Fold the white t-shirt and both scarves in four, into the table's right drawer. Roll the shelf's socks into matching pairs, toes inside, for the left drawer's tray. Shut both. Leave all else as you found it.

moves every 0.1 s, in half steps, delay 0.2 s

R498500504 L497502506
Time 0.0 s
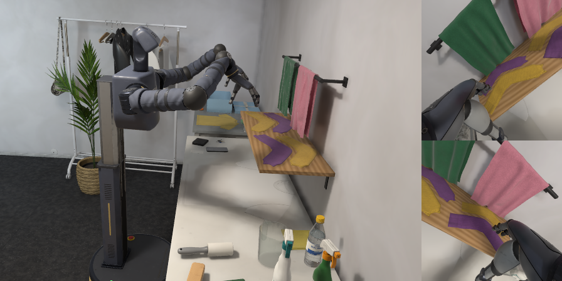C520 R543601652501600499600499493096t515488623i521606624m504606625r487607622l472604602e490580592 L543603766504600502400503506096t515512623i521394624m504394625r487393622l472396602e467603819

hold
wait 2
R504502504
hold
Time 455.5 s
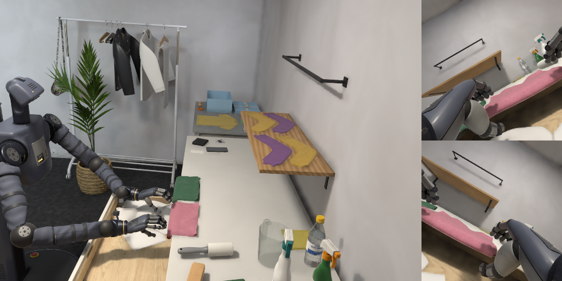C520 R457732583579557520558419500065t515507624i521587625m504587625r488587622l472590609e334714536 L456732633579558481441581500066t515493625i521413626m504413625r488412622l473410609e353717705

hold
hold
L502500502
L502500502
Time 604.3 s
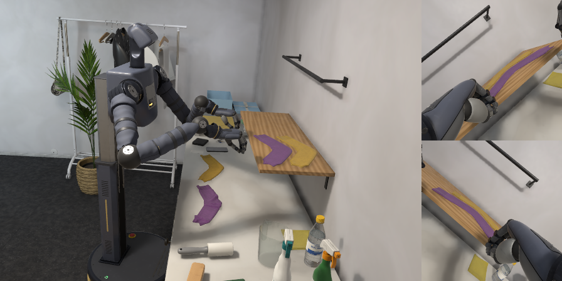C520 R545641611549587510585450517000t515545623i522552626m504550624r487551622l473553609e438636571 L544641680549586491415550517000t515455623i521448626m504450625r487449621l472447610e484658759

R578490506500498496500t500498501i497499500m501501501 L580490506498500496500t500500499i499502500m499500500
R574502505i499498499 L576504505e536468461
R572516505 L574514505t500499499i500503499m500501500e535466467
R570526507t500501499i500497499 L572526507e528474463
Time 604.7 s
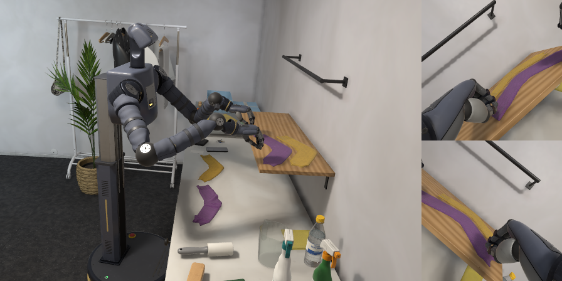C520 R563637610551585510584448518000t514545623i521553626m504550625r487551622l473553609e452635577 L562637680551585490416552517000t515456623i521447626m504450625r487449621l472447610e490652759

R565534508 L566534504e520484456
R550534507 L550536503
R529532507 L530532503
R512526505 L512528503
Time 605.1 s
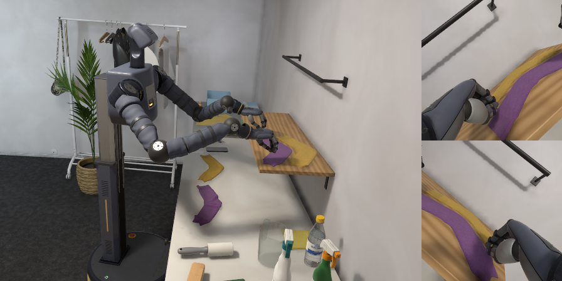C520 R577642610551585511584448518000t514544623i522553626m504550625r487551622l473553609e461635585 L577642681551585490416552517000t514457623i522448626m504450625r487449621l472447610e493649758

R499526506i500498499 L502526504
R497526506 L500526504
R497524508t500501499 L502526504
R499520508 L502522504
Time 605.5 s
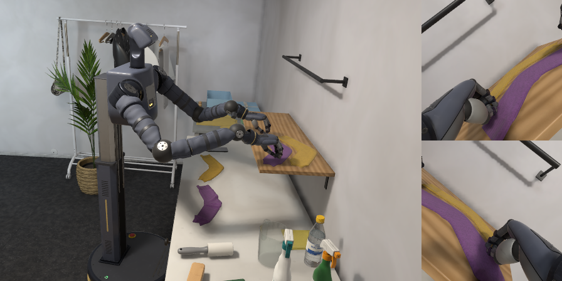C520 R580648610551585510583448518000t514544623i522552626m504550625r487551622l473553609e461636586 L579647680551585490417552517000t514457623i522448626m504450625r487449621l472447610e492650758

R499514506 L502514504
Rt501512495i499491497m500497498r500496500l500496500 L500510504t502485495i499509497m500505498r500504500l500504500
R497508506t503524489i498485493m500493496 Lt504474488i498515493m501508496
R491508505t504529484i497481491m500491495 L494508503t505469484i497519491m501510495
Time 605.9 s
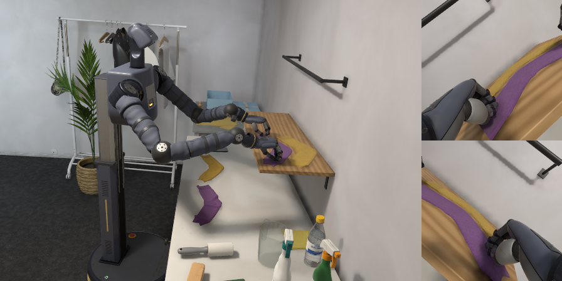C520 R580650610552585510583447518000t515545622i522553626m504550625r487551622l473553609e461637587 L579650681552585490417553517000t515457623i522447626m504450625r487449621l472447610e491651758

R483504506 L486506503t505471484m501509495
R469504505t505523487i496485493 L472504503
R457504506i497484492 L460504502i496518491e487516465
R453504506 L455504504t505477486
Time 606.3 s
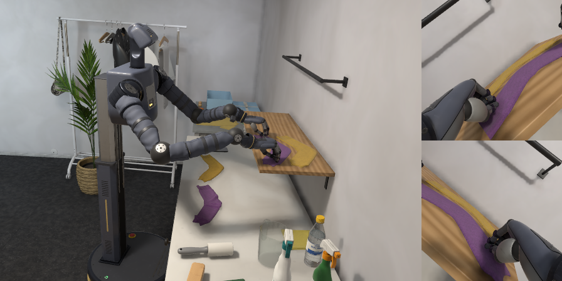C520 R578651610551585510583447517000t513553619i521549624m502550625r487547622l473549609e458639585 L577650681551585490417552517000t514449621i524449625m503451625r487453621l472451610e489653759

R453504506m503491495 L456504502
R463504506t506519489 L464506502t506479487
R473504507i497486493 L476504504i498517492
R485504507 L489504505
